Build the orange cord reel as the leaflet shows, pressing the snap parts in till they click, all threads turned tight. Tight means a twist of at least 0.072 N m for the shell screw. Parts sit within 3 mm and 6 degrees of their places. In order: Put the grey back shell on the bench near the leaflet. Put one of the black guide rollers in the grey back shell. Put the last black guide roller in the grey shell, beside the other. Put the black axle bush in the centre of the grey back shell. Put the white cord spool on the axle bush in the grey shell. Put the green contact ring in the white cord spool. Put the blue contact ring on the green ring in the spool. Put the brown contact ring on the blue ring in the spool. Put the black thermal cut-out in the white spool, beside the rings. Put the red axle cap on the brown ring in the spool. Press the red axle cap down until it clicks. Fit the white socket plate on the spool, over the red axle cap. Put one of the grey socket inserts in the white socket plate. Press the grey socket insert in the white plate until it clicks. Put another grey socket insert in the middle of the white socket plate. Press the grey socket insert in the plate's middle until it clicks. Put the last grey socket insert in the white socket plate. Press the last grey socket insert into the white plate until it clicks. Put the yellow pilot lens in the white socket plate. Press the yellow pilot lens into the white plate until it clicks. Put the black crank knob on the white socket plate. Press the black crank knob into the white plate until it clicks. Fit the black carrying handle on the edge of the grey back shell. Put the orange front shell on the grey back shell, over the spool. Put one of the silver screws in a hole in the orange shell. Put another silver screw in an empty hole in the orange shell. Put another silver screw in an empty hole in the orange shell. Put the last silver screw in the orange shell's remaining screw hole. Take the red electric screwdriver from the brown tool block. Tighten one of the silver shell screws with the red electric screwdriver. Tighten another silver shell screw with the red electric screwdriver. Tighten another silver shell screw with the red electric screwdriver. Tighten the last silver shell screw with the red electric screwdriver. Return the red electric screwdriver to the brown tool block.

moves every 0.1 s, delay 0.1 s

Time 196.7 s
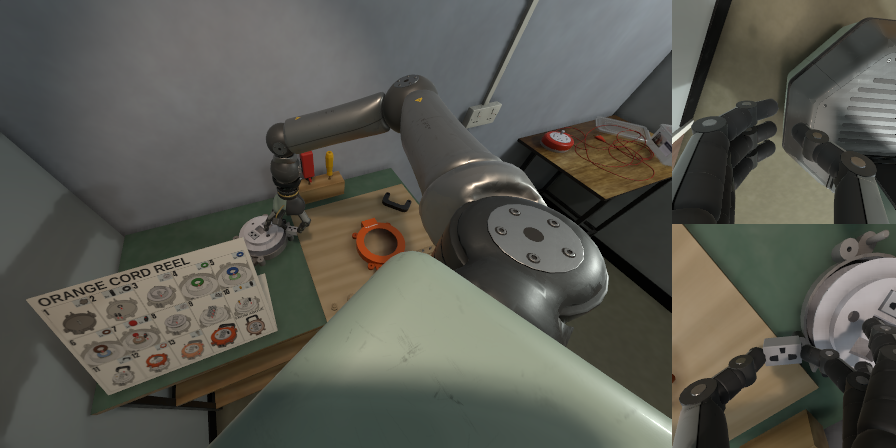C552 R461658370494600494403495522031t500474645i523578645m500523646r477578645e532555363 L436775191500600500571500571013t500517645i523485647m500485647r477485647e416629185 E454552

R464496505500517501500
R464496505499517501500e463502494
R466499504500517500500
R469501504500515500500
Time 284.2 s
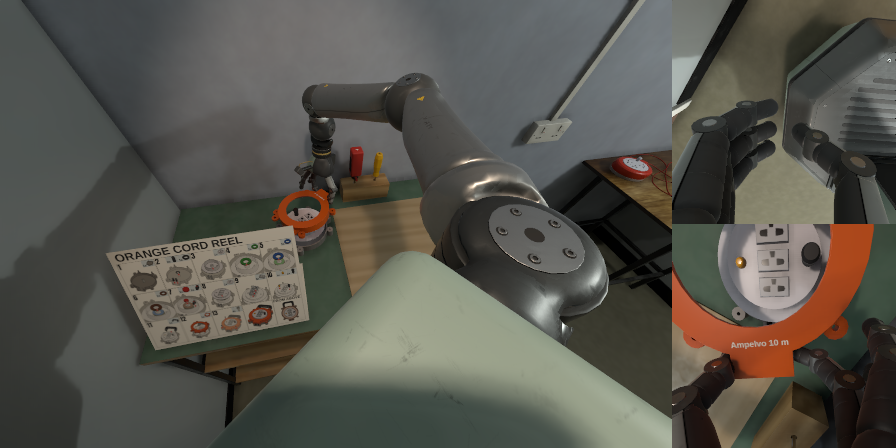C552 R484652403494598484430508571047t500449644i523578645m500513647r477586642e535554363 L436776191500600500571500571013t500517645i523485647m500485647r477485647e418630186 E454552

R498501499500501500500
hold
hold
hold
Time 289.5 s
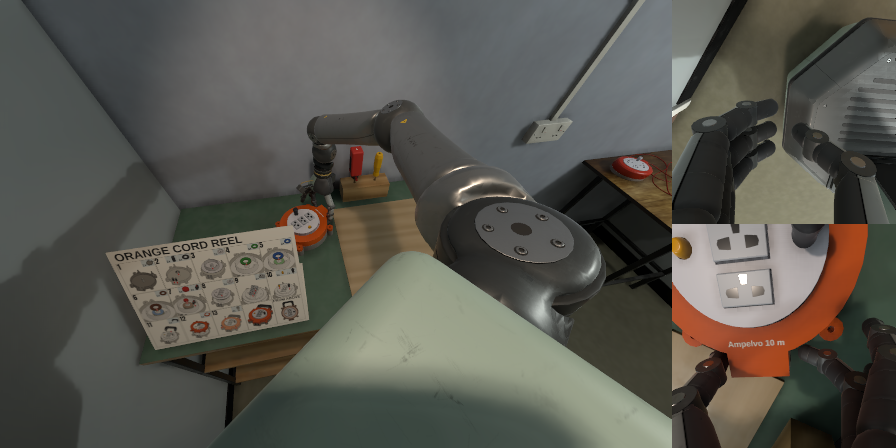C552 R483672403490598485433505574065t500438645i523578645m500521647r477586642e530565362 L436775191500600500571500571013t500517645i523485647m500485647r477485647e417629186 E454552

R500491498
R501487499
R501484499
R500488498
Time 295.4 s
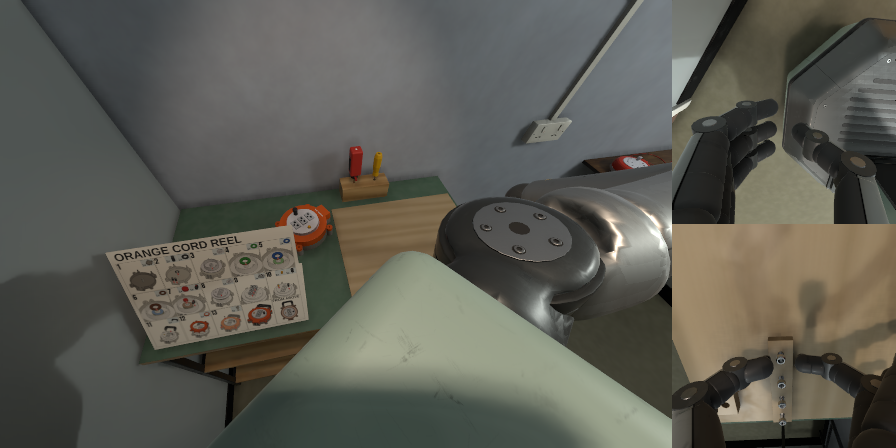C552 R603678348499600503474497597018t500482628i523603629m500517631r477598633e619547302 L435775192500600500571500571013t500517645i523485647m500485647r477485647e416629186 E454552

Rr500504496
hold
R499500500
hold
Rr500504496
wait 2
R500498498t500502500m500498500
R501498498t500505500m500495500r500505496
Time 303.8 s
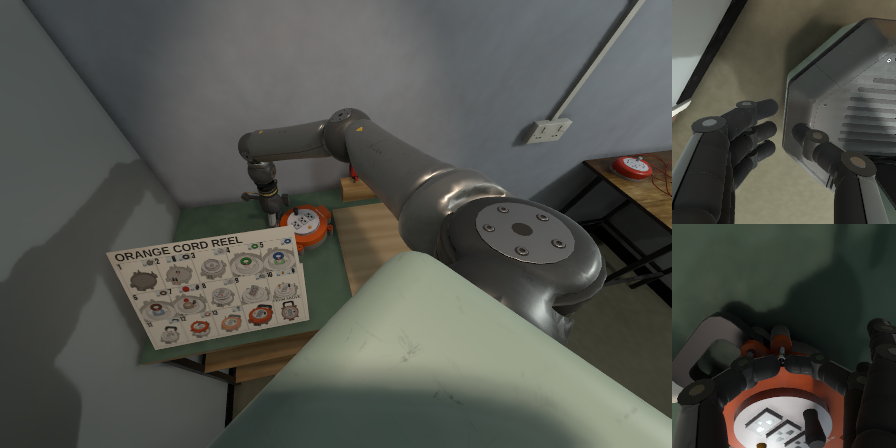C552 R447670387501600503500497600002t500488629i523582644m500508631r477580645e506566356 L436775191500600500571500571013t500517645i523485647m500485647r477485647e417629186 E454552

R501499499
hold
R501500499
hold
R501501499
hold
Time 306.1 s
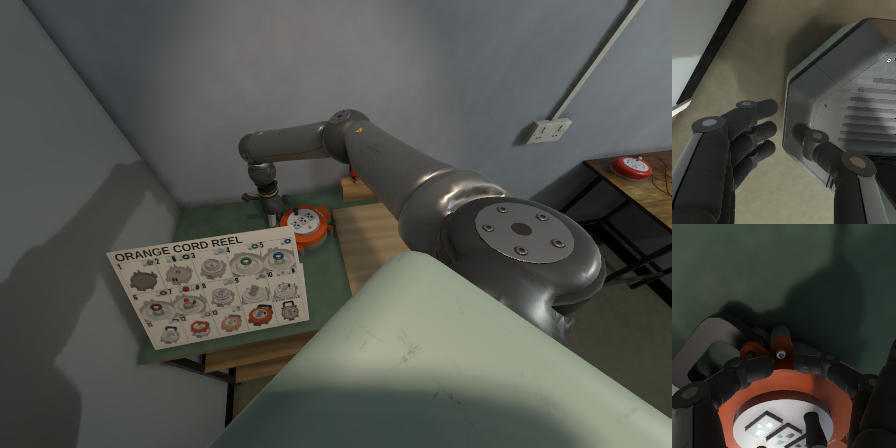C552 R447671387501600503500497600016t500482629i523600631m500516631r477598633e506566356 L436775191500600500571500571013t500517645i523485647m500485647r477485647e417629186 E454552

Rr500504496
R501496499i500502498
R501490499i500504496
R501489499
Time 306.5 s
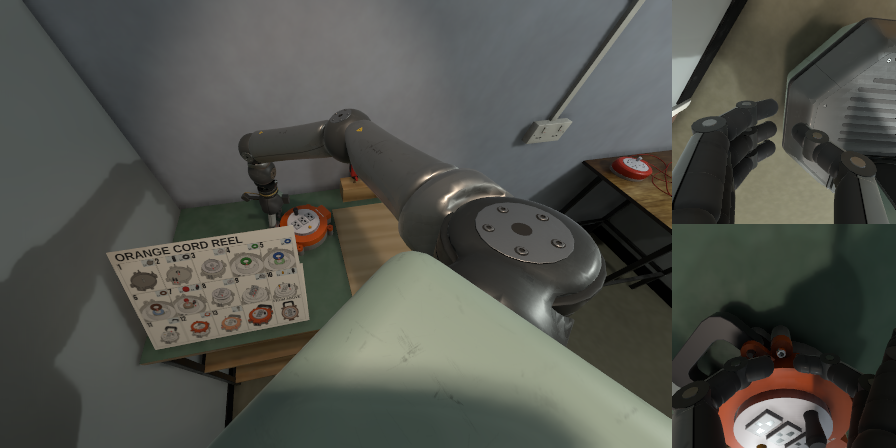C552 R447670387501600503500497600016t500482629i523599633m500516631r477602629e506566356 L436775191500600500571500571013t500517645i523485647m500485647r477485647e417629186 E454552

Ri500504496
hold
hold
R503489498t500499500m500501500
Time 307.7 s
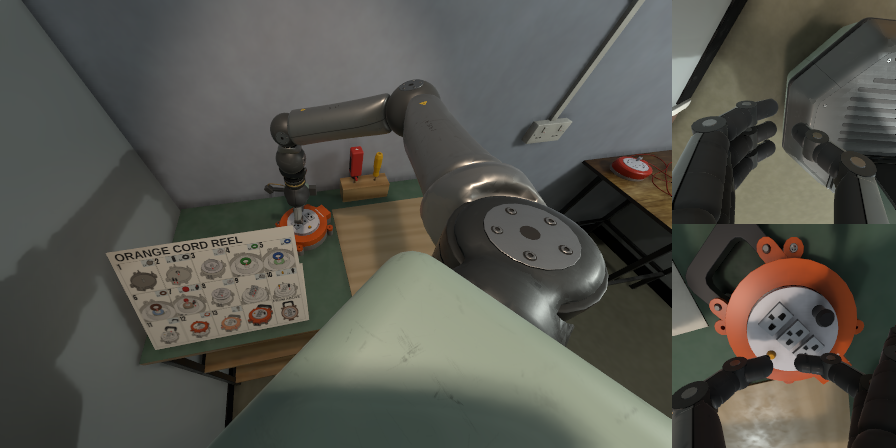C552 R472656381501600503497497600017t500481629i523598633m500517631r477603629e535556363 L436775191500600500571500571013t500517645i523485647m500485647r477485647e417629186 E454552

R551504487500498500500e546496495
R551504487i500504496
R552504487499498500500
R552504487
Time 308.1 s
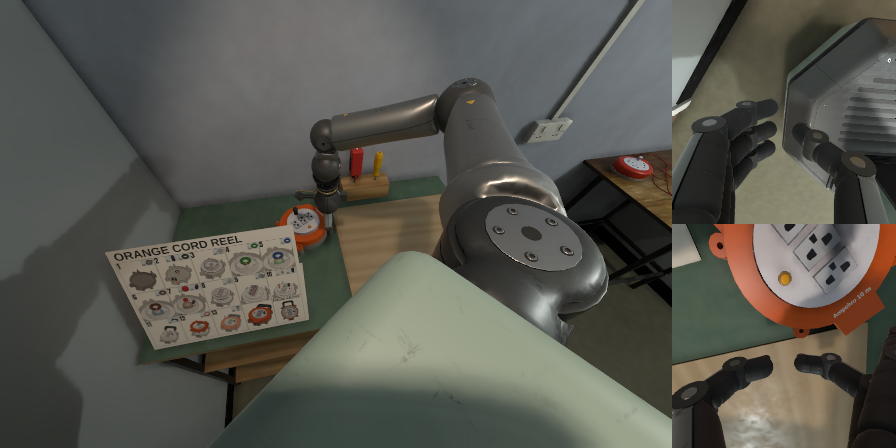C552 R495657376500600504494496600017t500481629i523598634m500517631r477603629e558555360 L436775191500600500571500571013t500517645i523485647m500485647r477485647e416629186 E454552

R551505487500498500500
R552505487
R552504487500498500500i500504496
R552504487
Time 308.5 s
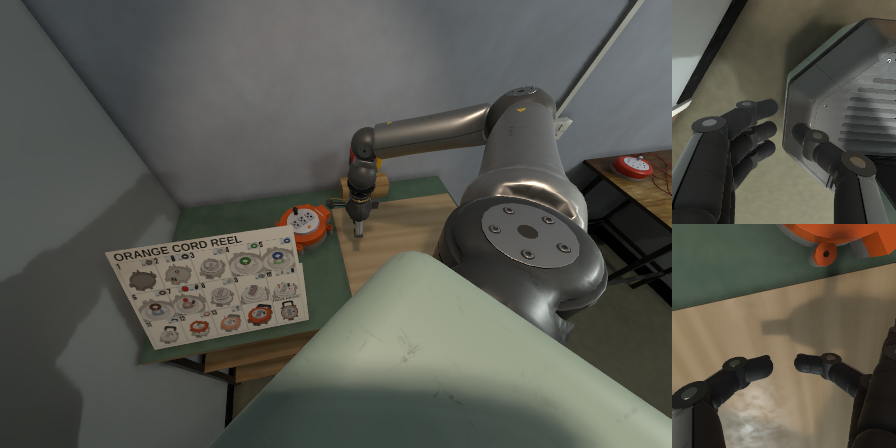C552 R518660371500600503492497600017t500481629i523597634m500517631r477603629e579555352 L436775191500600500571500571013t500517645i523485647m500485647r477485647e416629186 E454552

R551504487500499499500
R551504487500498499500
R551504487500498500500i500504497
R551504487500498500500
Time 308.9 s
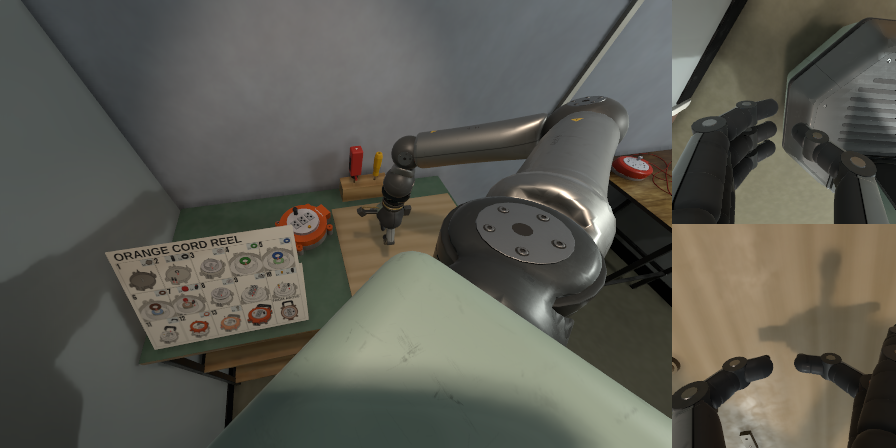C552 R540662365500600503489497599017t500481629i523597634m500517631r477603629e596553339 L435775191500600500571500571013t500517645i523485647m500485647r477485647e416629186 E454552

R551503487e530494463
R551504487500499500500i500504496e527495462 Le502499501
R551504487500498500500e524493461
R551504487500498500500i500504497
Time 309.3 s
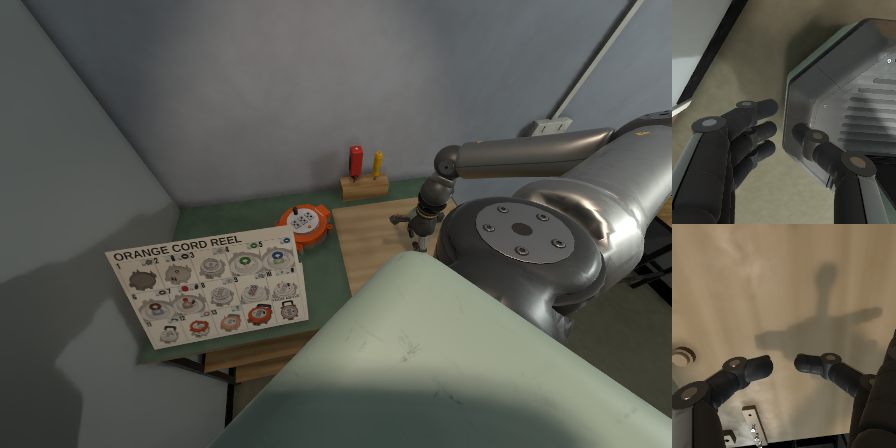C552 R563664360500600503486497599017t500481629i523600632m500517631r477603629e610550322 L435775191500600500571500571013t500517645i523485647m500485647r477485647e416629186 E454552

R551504487500498500500
R552503487
R550503487500499500500e511491471
R551504487500498500500e509494473
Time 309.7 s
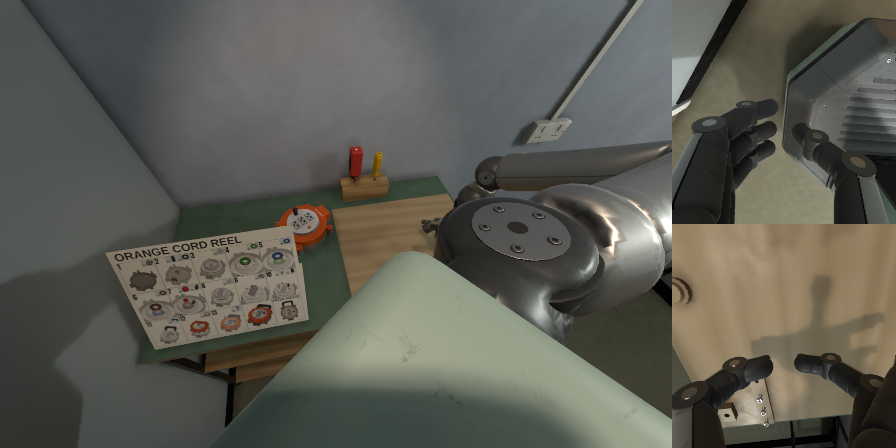C552 R585666355499600503484497599017t500481629i523603629m500517631r477603629e617546308 L435775192500600500571500571013t500517645i523485647m500485647r477485647e416629186 E454552

R548504488e506495479
R541505489500499500500e504497485
R534506491
R523509494501499499500
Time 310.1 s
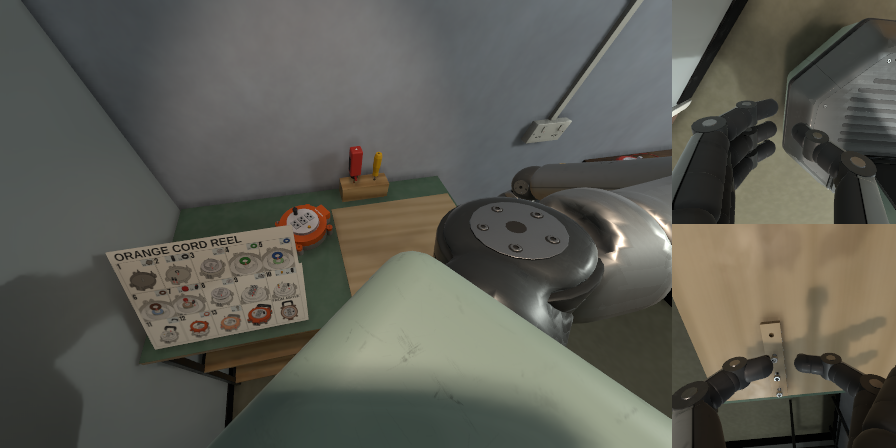C552 R605669351499600502482498598017t500481629i523603629m500517631r477603629e619543298 L435775192500600500571500571013t500517645i523485647m500485647r477485647e416629186 E454552

R513509496
R505505498
R501501499500500500500
hold
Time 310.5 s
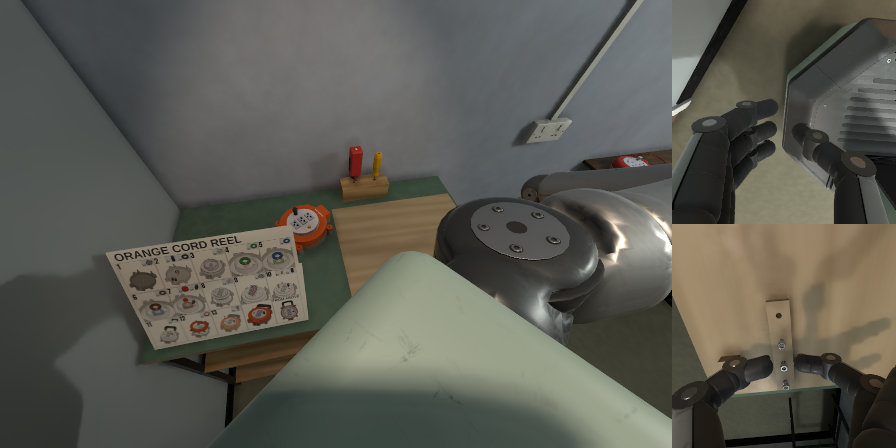C552 R610672349499600503481497598017t500481629i523603629m500517631r477603629e620544297 L435775192500600500571500571013t500517645i523485647m500485647r477485647e416629186 E454552

hold
hold
hold
R498499499
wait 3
R500506500
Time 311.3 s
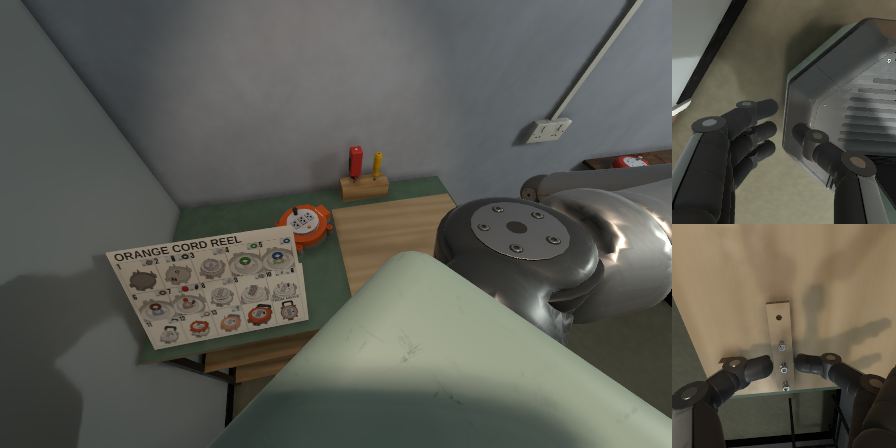C552 R610672349499600503481497598017t500481629i523603629m500517631r477603629e620544297 L435775192500600500571500571013t500517645i523485647m500485647r477485647e416629186 E454552

R500512501
R500514500
R500511499
R499505499
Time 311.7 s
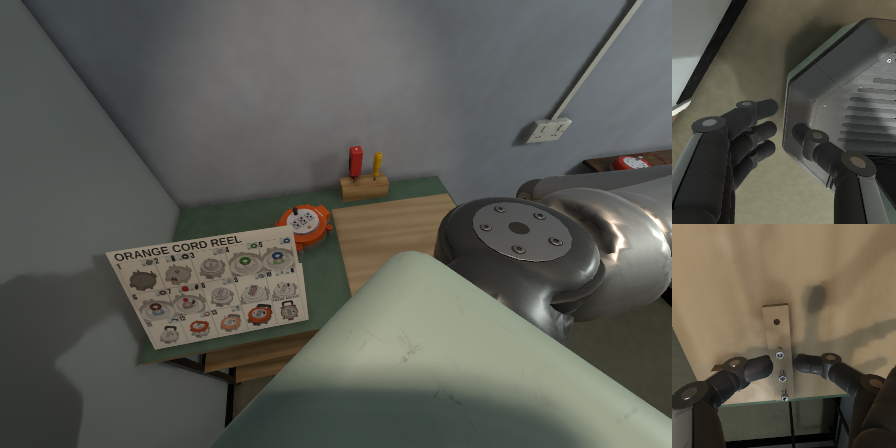C552 R610677350499600503481497598017t500481629i523603629m500517631r477603629e619546300 L435775192500600500571500571013t500517645i523485647m500485647r477485647e416629186 E454552

hold
R500499499
hold
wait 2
R500499499t500504500m500496500
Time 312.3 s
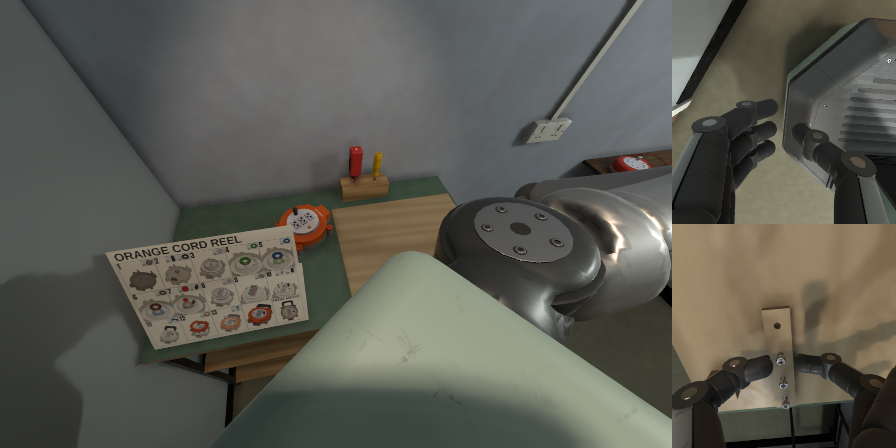C552 R610678350499600503481497598017t500481629i523603629m500517631r477603629e619547301 L435775191500600500571500571013t500517645i523485647m500485647r477485647e416629186 E454552

Rt500505500m500495500
Rt500505500m500495500
Rt500504500m500494500
R500499499t500504500m500495500
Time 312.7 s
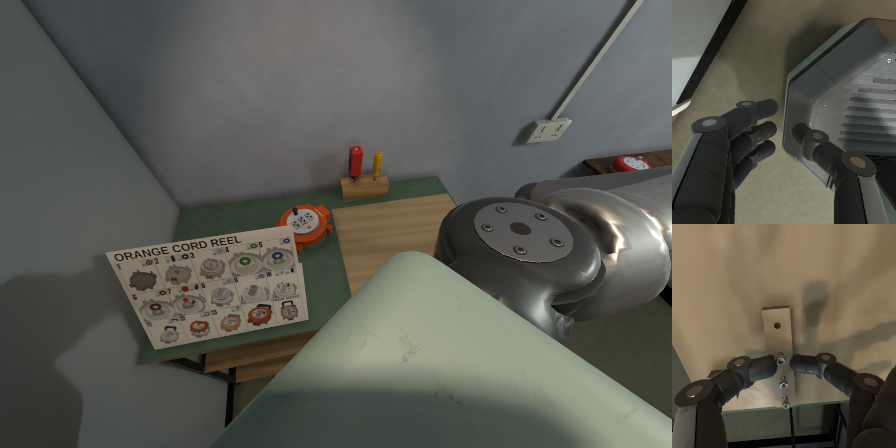C552 R610678350499600503481497598009t500485629i523603629m500512631r477603629e619547301 L435775192500600500571500571013t500517645i523485647m500485647r477485647e416629186 E454552

Rm500495500
Rt500504500m500494500
Rt500500499i500499501m500498499r500500501
Rt500502498i500496503m500495497r500497503
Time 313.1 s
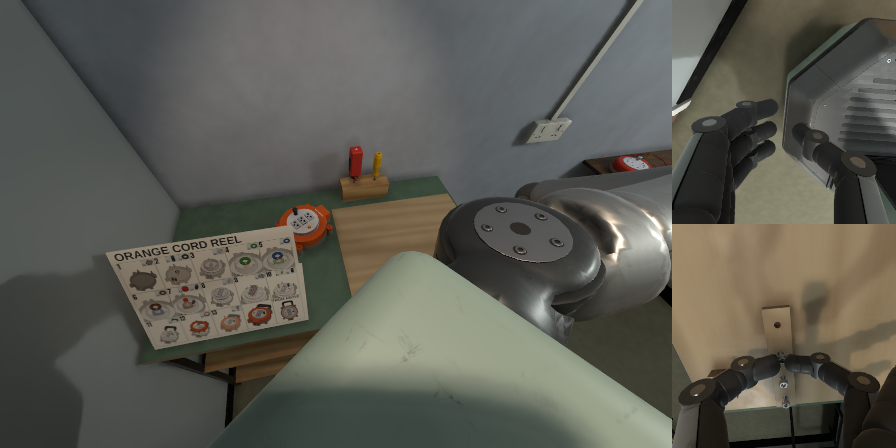C552 R610678350499600503481497598003t500488630i523603629m500508632r477603629e619547301 L435775192500600500571500571013t500517645i523485647m500485647r477485647e416629186 E454552

Rt500502497i500494505m500495496r500494505
Rt500505497i500494505m500494496r500492507
Ri500494505m500493496r500493505
Ri500494505r500495503
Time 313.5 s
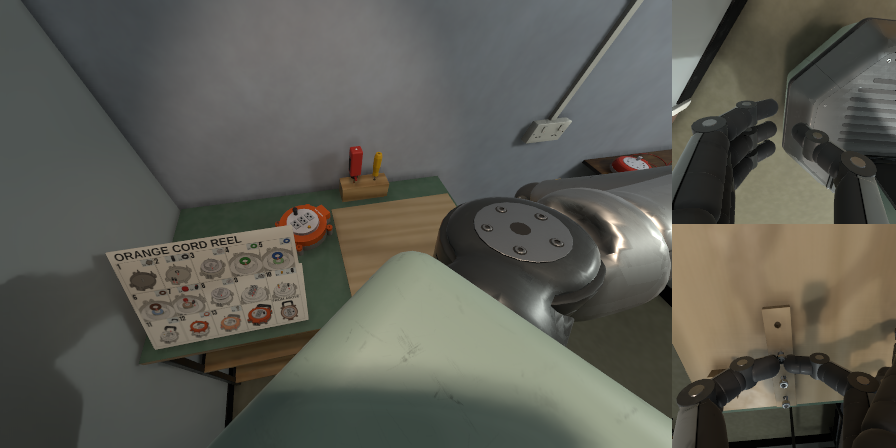C552 R610678350499600503481497598002t500487629i523597633m500507631r477595636e619547301 L435775192500600500571500571013t500517645i523485647m500485647r477485647e416629186 E454552

Ri500493505r500496503
Ri500493504r500493504
R500499499i500493504r500493504
Ri500493504r500496503
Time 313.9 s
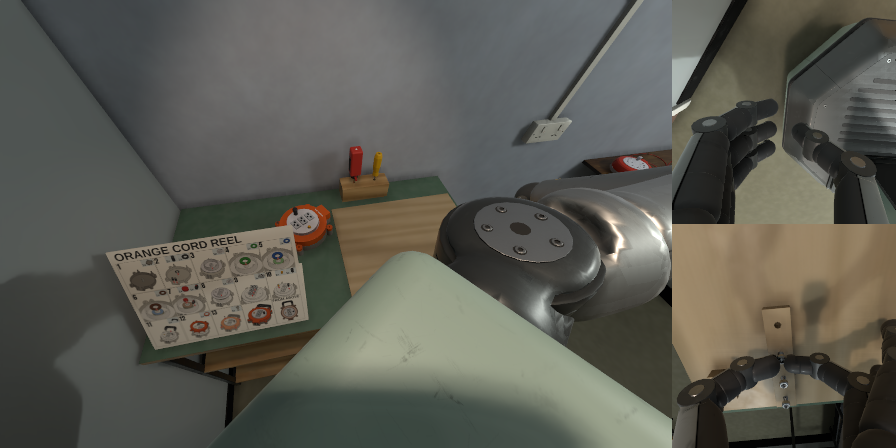C552 R610678350499600503481497598002t500487629i523589639m500508631r477589640e619547301 L435775192500600500571500571013t500517645i523485647m500485647r477485647e416629186 E454552

R500497498i500493504r500495503
R500495498i500493504
R499492499i500494503r500499500
R499490499i500495502r500500499
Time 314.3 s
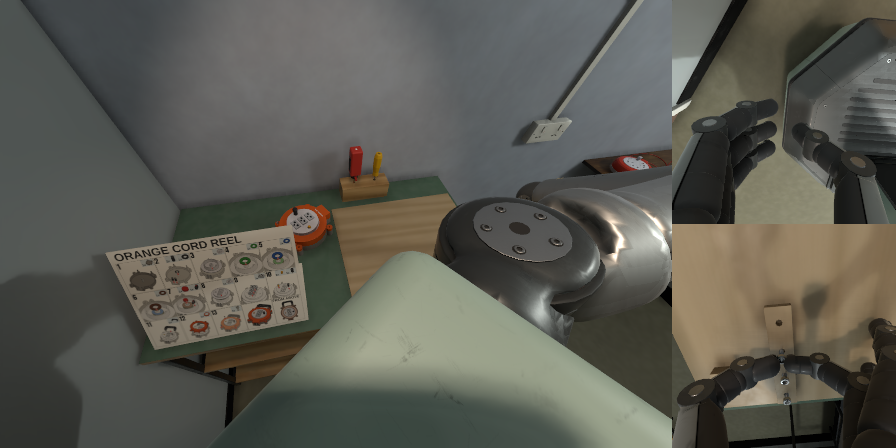C552 R610677349499600503481497598002t500487629i523582643m500508631r477583644e619547300 L435775192500600500571500571013t500517645i523485647m500485647r477485647e416629186 E454552

R498488500r500499500
R497484502500499500500r500497501
R491483508500497500500r500495502
R482486516500495500500
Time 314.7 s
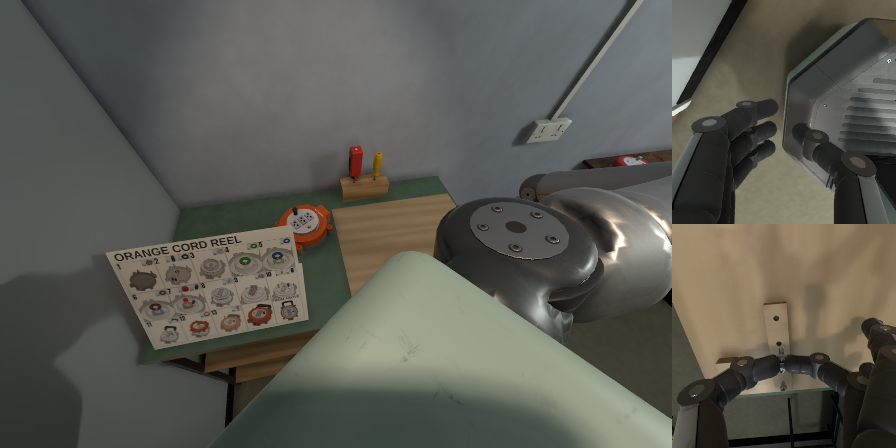C552 R609671350499600503480497598002t500487629i523578645m500508631r477581643e620544298 L435775192500600500571500571013t500517645i523485647m500485647r477485647e416629186 E454552

R473489524500492500500e494503520
R466493529499490500500e492507526
R462495532500489500500
R460496531500488500500
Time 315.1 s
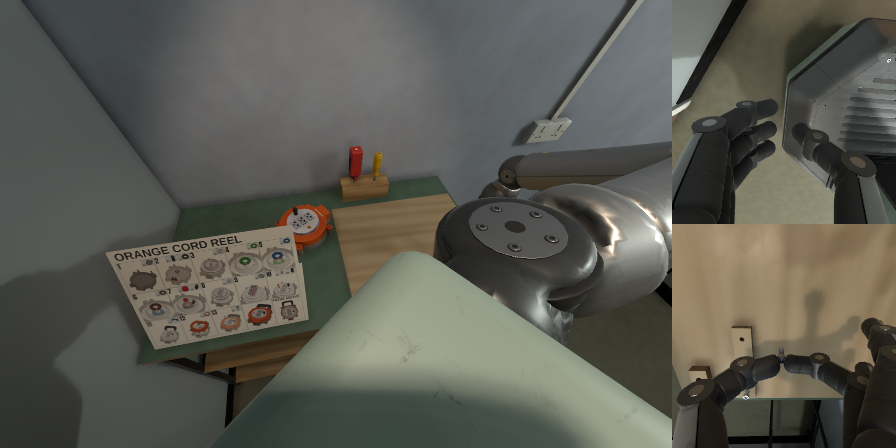C552 R597667361499600502467497594002t500487629i523577645m500508631r477578645e617544306 L435775192500600500571500571013t500517645i523485647m500485647r477485647e416629186 E454552

R459496528500488500500
R456496527500489500500
R455496525500489500500
R455496522500489500500
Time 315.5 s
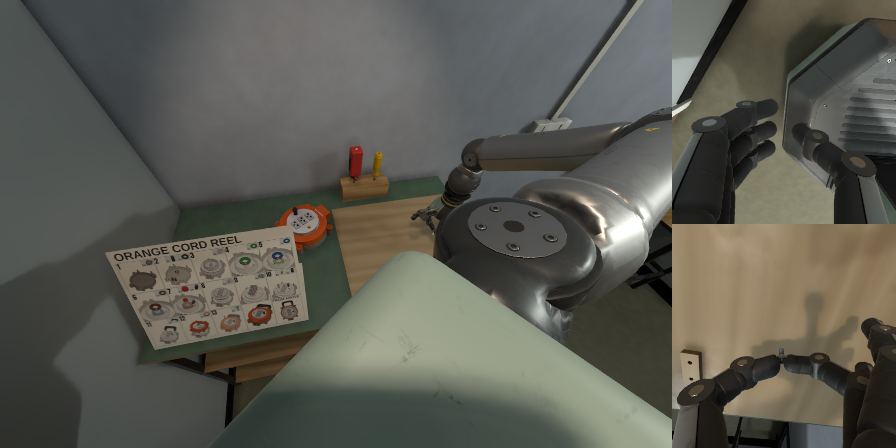C552 R578666374498600502451497587002t500487629i523578645m500508631r477578645e611547321 L435775191500600500571500571013t500517645i523485647m500485647r477485647e416629186 E454552

R454496520501488500500
R453496517501488500500
R451496514500488500500
R450496511500489500500
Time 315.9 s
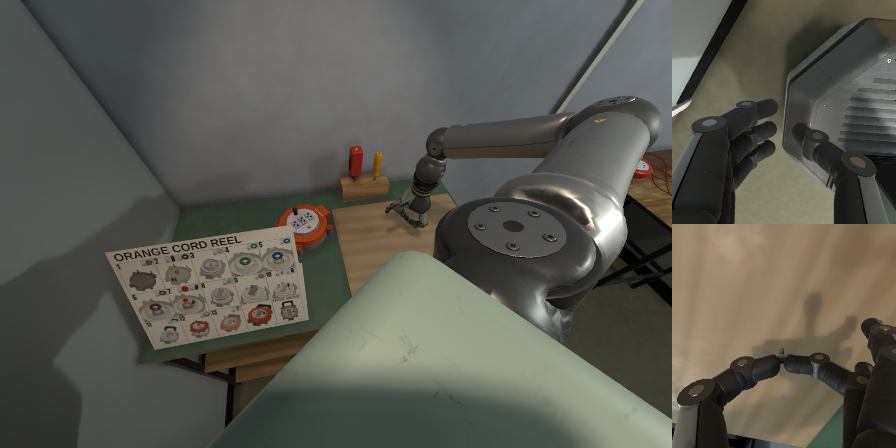C552 R558665383498600502436497577002t500487629i523578645m500508631r477578645e601550333 L435775191500600500571500571013t500517645i523485647m500485647r477485647e416629186 E454552

R450496508500489500500
R449496504500488500500
R449496501501488500500
R450495497501489500500e470504522
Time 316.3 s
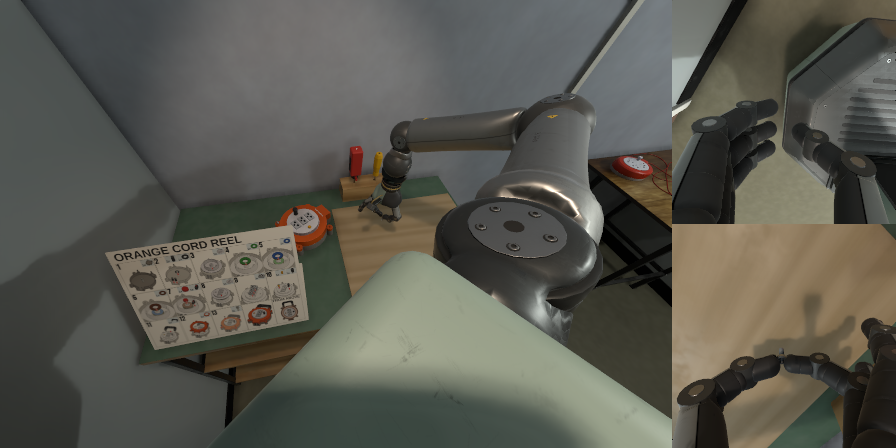C552 R536664386498600501423497564002t500487629i523578645m500508631r477578645e590554344 L435775191500600500571500571013t500517645i523485647m500485647r477485647e416629186 E454552

R449495494500489500500
R449495492500488500500
R450497487500488500500
R451496485500489500500
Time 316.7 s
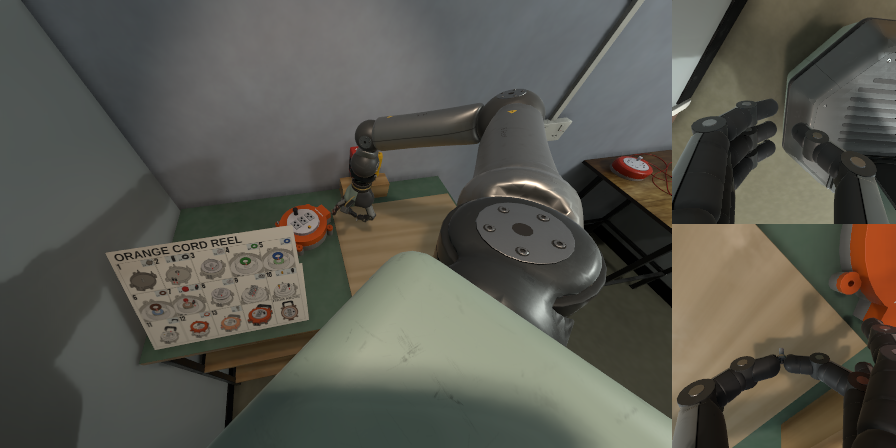C552 R513662384497600501413497550002t500487629i523578645m500508631r477578645e576556353 L436775191500600500571500571013t500517645i523485647m500485647r477485647e417629186 E454552

R452496482500489500500
R452496480500488501500
R453496478500488500500e462500511
R454496476500489500500
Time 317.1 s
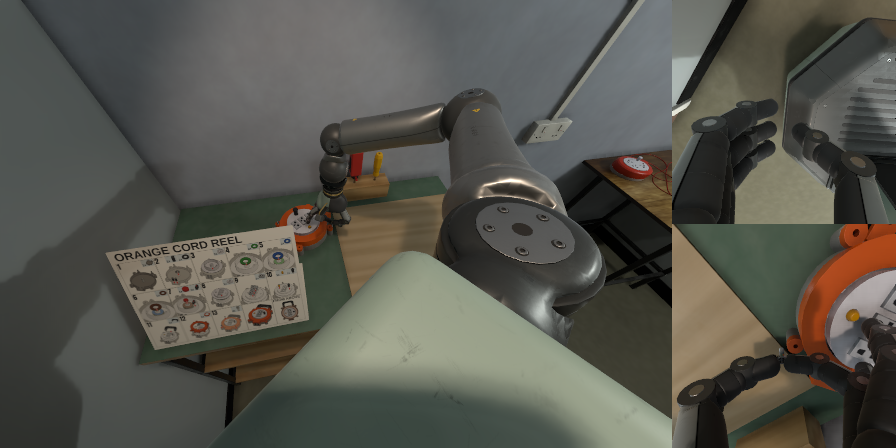C552 R492661376497600500406497534002t500487629i523578645m500508631r477578645e562559359 L436775191500600500571500571013t500517645i523485647m500485647r477485647e417629186 E454552

R455496474500489500500
R458497473500489500500
R464501476500490500500
R473508481500491501500
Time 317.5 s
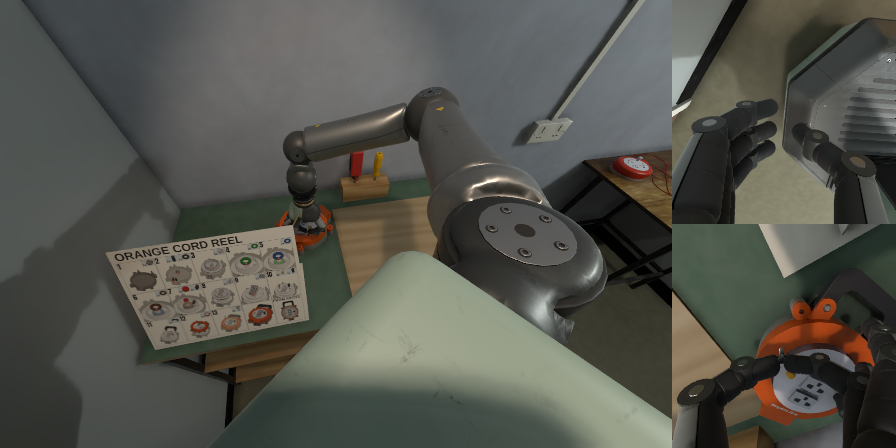C552 R473660366497600500402497517002t500487629i523578645m500508631r477578645e545559362 L436775191500600500571500571013t500517645i523485647m500485647r477485647e417629186 E454552

R483512487500493501500
R494514494500495500500
R500512498500497500500
hold
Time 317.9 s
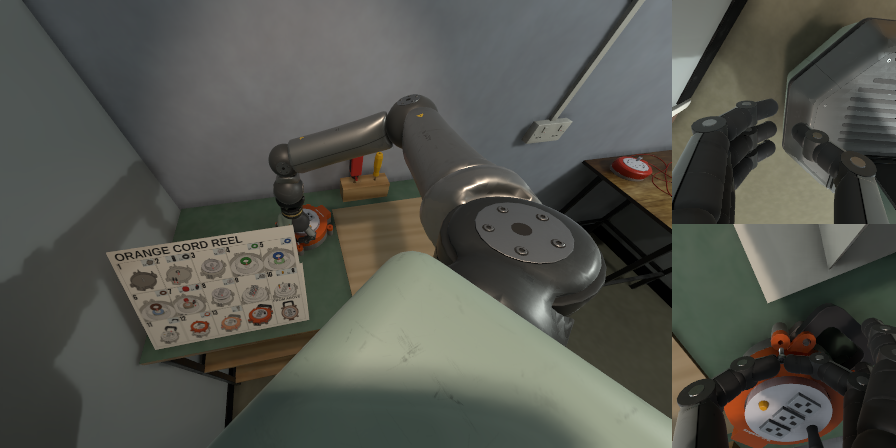C552 R467666361497600499400497507002t500487629i523578645m500508631r477578645e536563362 L436775191500600500571500571013t500517645i523485647m500485647r477485647e417629186 E454552

hold
hold
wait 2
R502499500
hold
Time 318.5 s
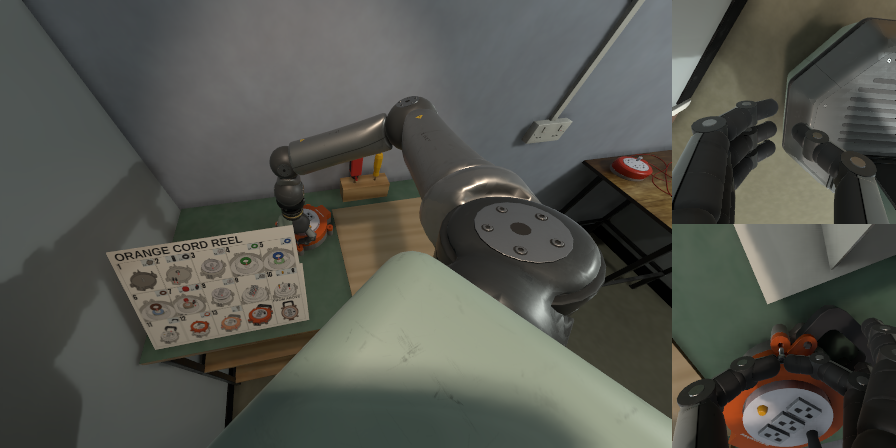C552 R467667361497600499400497507002t500487629i523578645m500508631r477578645e536563362 L436775191500600500571500571013t500517645i523485647m500485647r477485647e417629186 E454552

hold
hold
R500501499
R500503499e497499500
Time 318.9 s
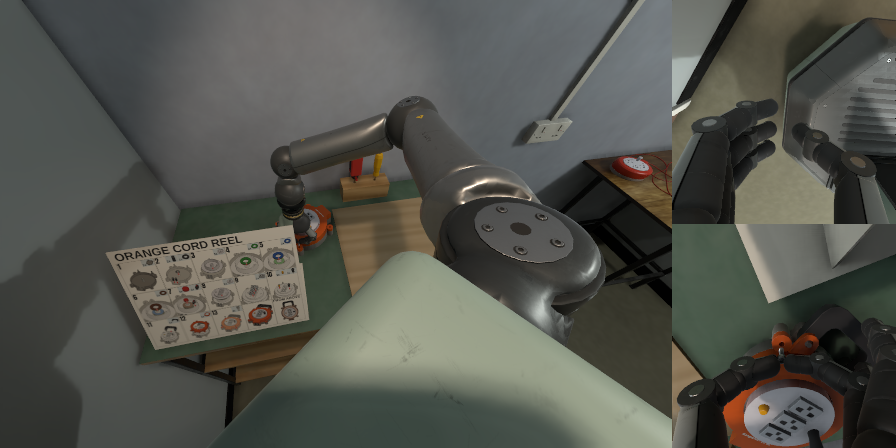C552 R467667361497600499400497507002t500487629i523578645m500508631r477578645e537563362 L436775191500600500571500571013t500517645i523485647m500485647r477485647e417629186 E454552

R500504499e496499500
R500503500
R500503500
R501503499
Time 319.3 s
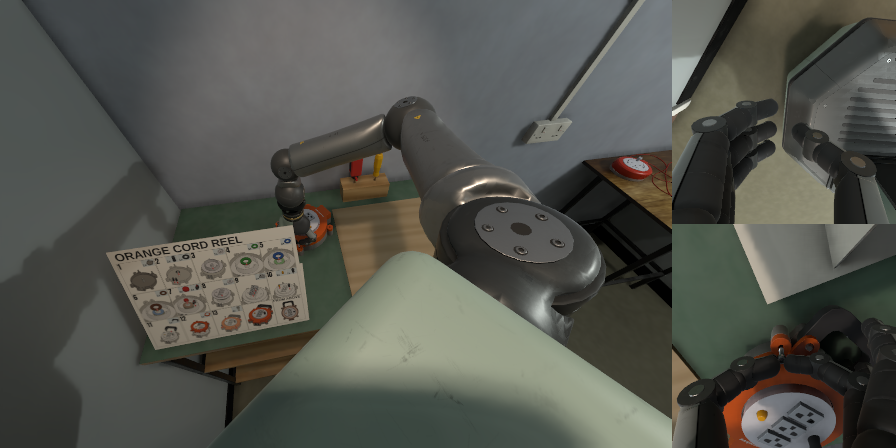C552 R467669361497600499400497507002t500487629i523578645m500508631r477578645e536563362 L436775191500600500571500571013t500517645i523485647m500485647r477485647e417629186 E454552

R501502499
R501501499
R501501499
R501501499
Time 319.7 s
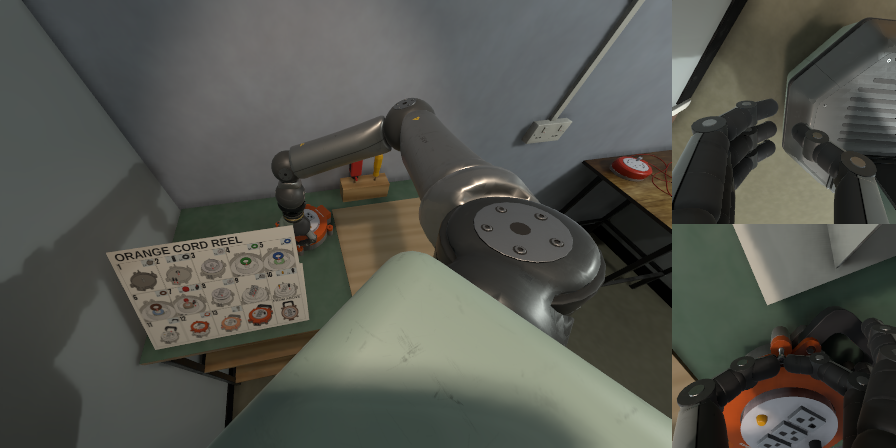C552 R467670361497600499400497507002t500487629i523578645m500508631r477578645e535564362 L436775191500600500571500571013t500517645i523485647m500485647r477485647e417629186 E454552

R500501499
R500500499
hold
hold
hold
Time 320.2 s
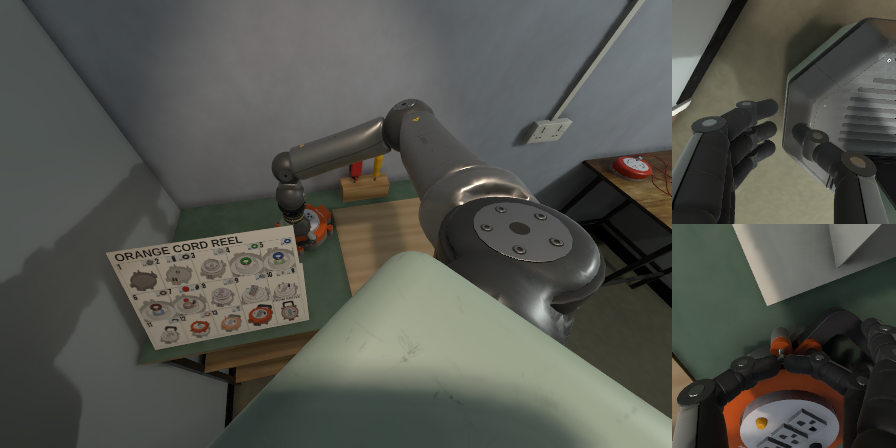C552 R467671361497600499400497507002t500487629i523578645m500508631r477578645e535564362 L436775191500600500571500571013t500517645i523485647m500485647r477485647e417629186 E454552

R500500499
R500501499
R501501499
hold
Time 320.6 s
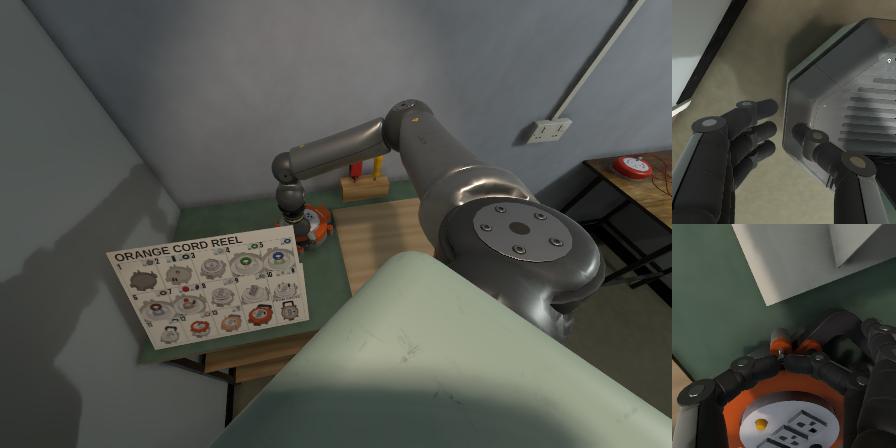C552 R467671361497600499400497507002t500487629i523578645m500508631r477578645e535565362 L436775191500600500571500571013t500517645i523485647m500485647r477485647e417629186 E454552

hold
hold
Rt500502499m500496498
Rt500499500m500499500
Rm500501500
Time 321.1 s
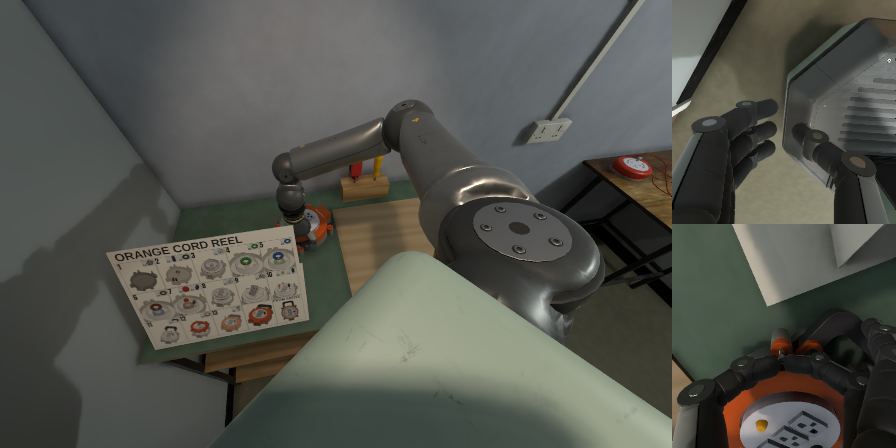C552 R467671361497600499400497507002t500487629i523578645m500508631r477578645e535565362 L436775191500600500571500571013t500517645i523485647m500485647r477485647e417629186 E454552

hold
Rt500498500m500502500
Rt500496500i500512494m500506500r500511494
Rt500494500i500514492m500508500r500514492
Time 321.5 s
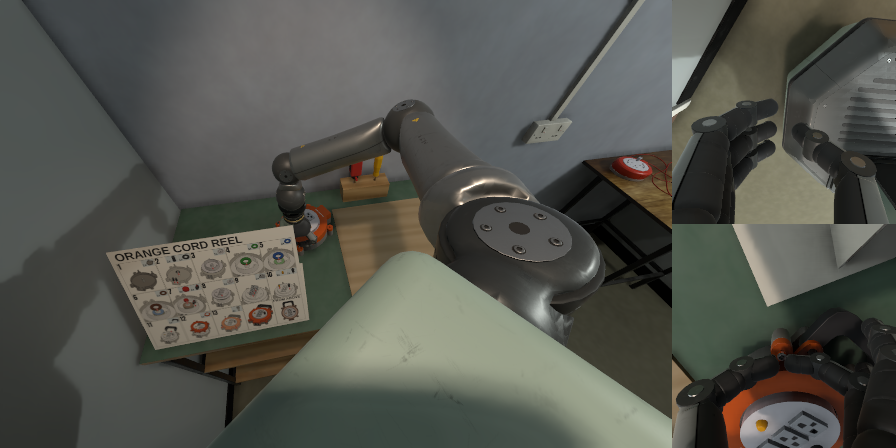C552 R467671361497600499400497507004t500486629i523578645m500508631r477578645e535565362 L436775191500600500571500571013t500517645i523485647m500485647r477485647e417629186 E454552

Rt500496500i500517490r500518489
Rt500498500i500515490r500514490
Ri500512492r500511492
Ri500507494r500506496
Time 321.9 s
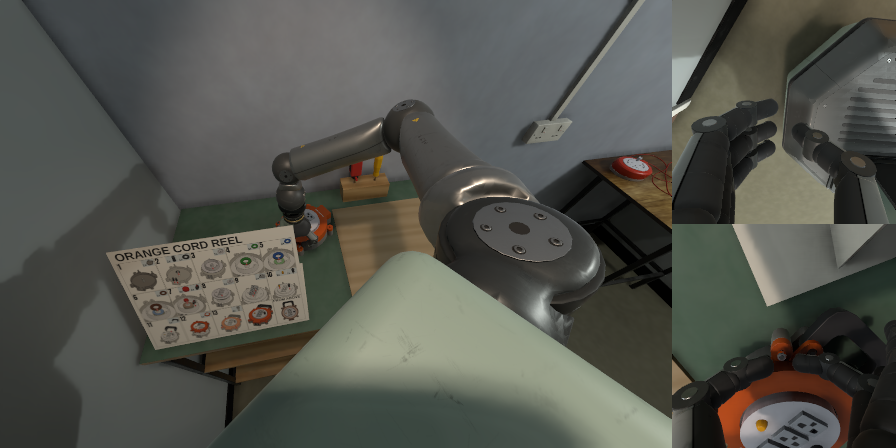C552 R467671361497600499400497507016t500482629i523595635m500516631r477595635e535565362 L436775191500600500571500571013t500517645i523485647m500485647r477485647e417629186 E454552

Rr500503498
R500496500i500503497r500502499
R500491499i500504496
R501490499i500504496r500502498
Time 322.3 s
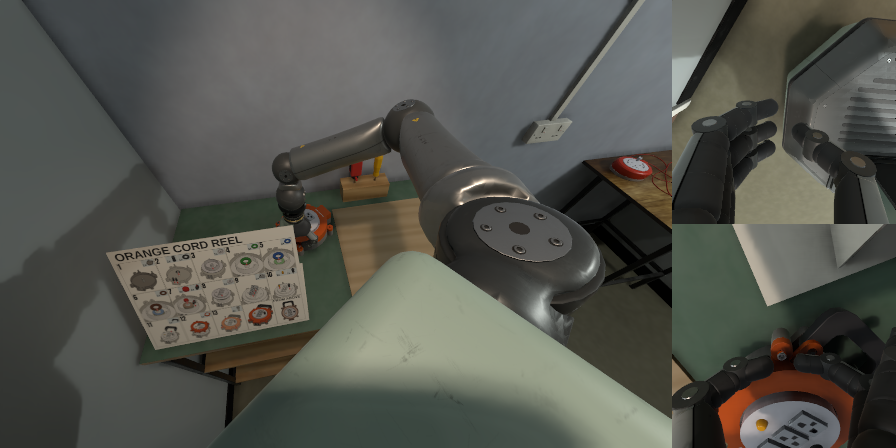C552 R467671361497600499400497507017t500482629i523599633m500516631r477601631e535565362 L436775191500600500571500571013t500517645i523485647m500485647r477485647e417629186 E454552

R501494499i500504496r500501499
hold
Ri500504496
hold
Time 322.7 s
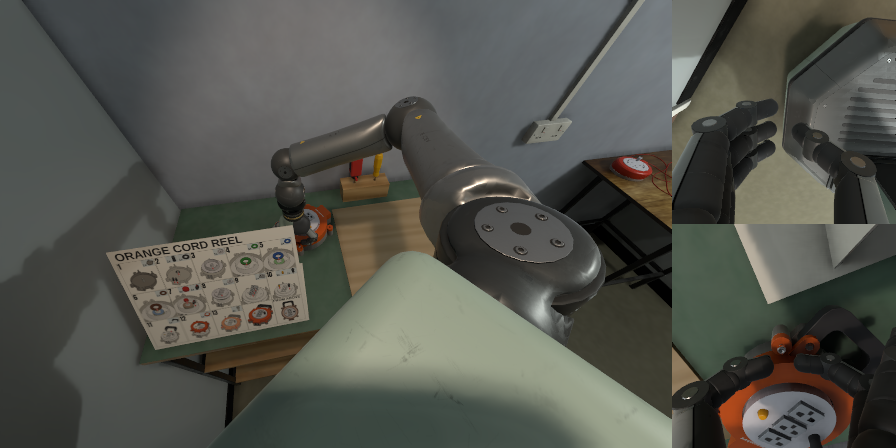C552 R467668361497600499400497507017t500482629i523599632m500516631r477602629e536563362 L436775191500600500571500571013t500517645i523485647m500485647r477485647e417629186 E454552

R502495501
R506487504501499500500
R514484511501497500500i500504496
R523486519500495500500
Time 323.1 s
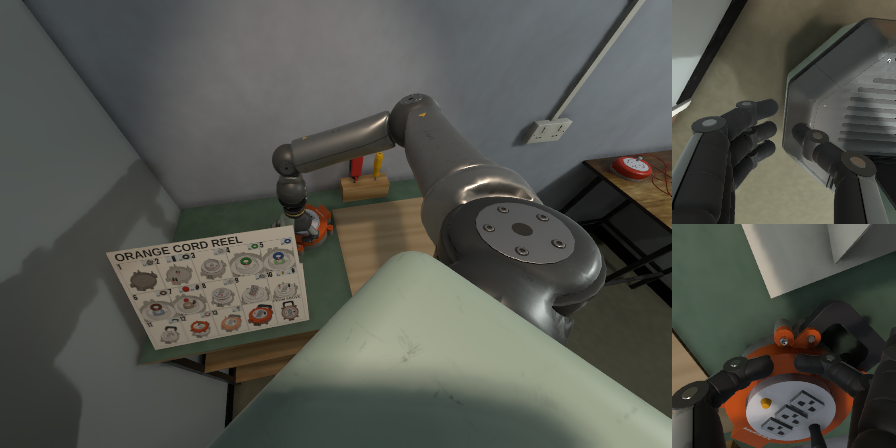C552 R469665363497600500400497506017t500482629i523599633m500516631r477603629e538562362 L436775191500600500571500571013t500517645i523485647m500485647r477485647e417629186 E454552

R531491525499493500500
R536497529500492500500
R540500531500492500500i500504496e527492497
R542500530500492500500
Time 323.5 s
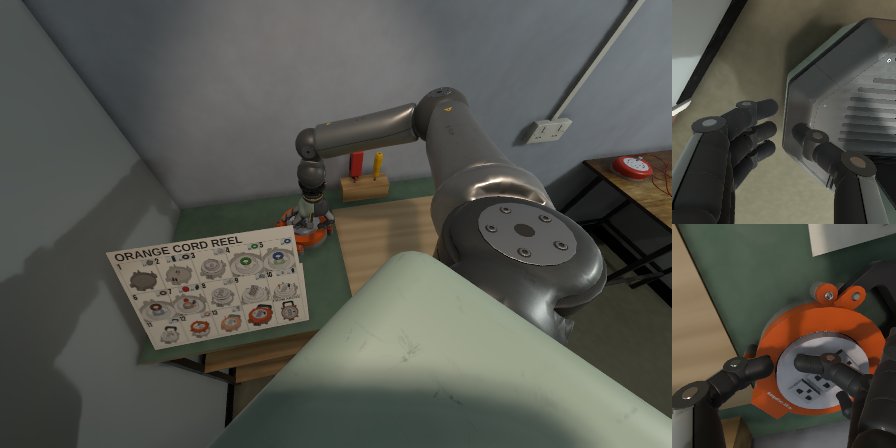C552 R483662375497600499400497495017t500482629i523598633m500516631r477603629e549559362 L436775191500600500571500571013t500517645i523485647m500485647r477485647e417629186 E454552

R542500527501492500500
R544501525501491500500
R545502523500491500500i500504496
R547502522500492500500
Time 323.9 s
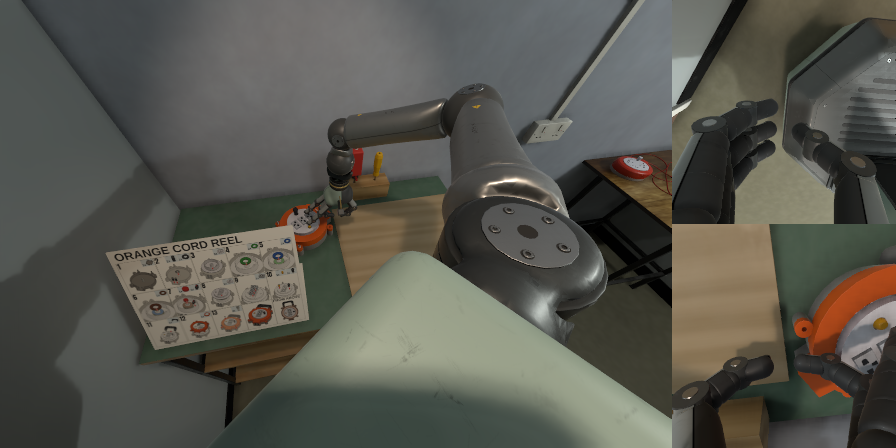C552 R502663387497600499402497482017t500482629i523598633m500516631r477603629e562557359 L436775191500600500571500571013t500517645i523485647m500485647r477485647e417629186 E454552

R547501519500492500500
R548501515500491500500
R550501512501491500500i500504496
R551501508501492499500
